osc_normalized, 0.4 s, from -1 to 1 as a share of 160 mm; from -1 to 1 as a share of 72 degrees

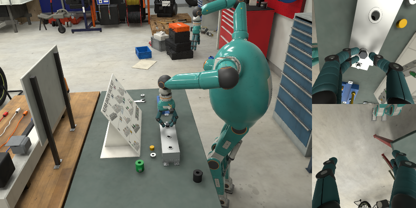R 324 -298 258, 0 0 -100, 0 100 0, 126, tips 0 -75 146, 12 74 147, -12 74 147. L 255 509 82, -2 0 -100, 78 62 -2, 22, tips 0 20 145, 12 -19 146, -12 -19 146. Base. Camera -147 1553 830, 35 -80 -49, -92 -38 -4

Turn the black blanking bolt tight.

[0.000, 0.000, 0.000, 0.000, 0.000, 0.000, -1.00, 0.000, 0.000, 0.000, 0.000, 0.000, 0.000, 0.000, 0.000, 0.000, -0.012, 0.001, -0.001, 0.001, -0.001, 0.670, 0.66, 0.000, 0.000, 0.000, 0.000, 0.000, 0.000, 0.000, 0.000, 0.000, 0.000, 0.000, 0.000]
